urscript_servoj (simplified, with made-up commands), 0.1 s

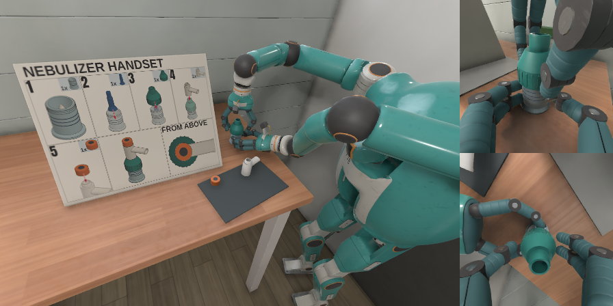R joints 84 67 -65 98 93 -93 69, 481 -255 69, 1 -2 -100, 95 -32 2, 59, tips 0 -38 145, 12 38 146, -12 38 147. L joints 116 -1 -120 90 6 -64 -129, 474 -251 26, 77 -58 -25, -60 -80 0, 35, tips 0 26 144, 12 -26 146, -12 -26 146. Torso joints 482. Base. Camera 606 421 520, -12 -75 -65, -99 10 7
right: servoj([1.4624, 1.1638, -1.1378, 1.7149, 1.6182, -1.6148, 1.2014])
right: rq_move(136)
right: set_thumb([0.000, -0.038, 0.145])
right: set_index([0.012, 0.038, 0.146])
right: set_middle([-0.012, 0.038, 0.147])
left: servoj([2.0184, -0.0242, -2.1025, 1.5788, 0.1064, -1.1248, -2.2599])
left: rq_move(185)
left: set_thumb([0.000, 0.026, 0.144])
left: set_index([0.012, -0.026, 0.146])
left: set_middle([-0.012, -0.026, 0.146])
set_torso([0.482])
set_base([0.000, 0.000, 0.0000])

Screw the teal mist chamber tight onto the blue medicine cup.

right: servoj([1.4448, 1.1636, -1.1149, 1.7106, 1.6146, -1.6211, 0.6969])
right: rq_move(135)
right: set_index([0.012, 0.038, 0.147])
left: rq_move(215)
left: set_thumb([0.000, -0.005, 0.131])
left: set_index([0.012, 0.001, 0.136])
left: set_middle([-0.012, 0.000, 0.137])
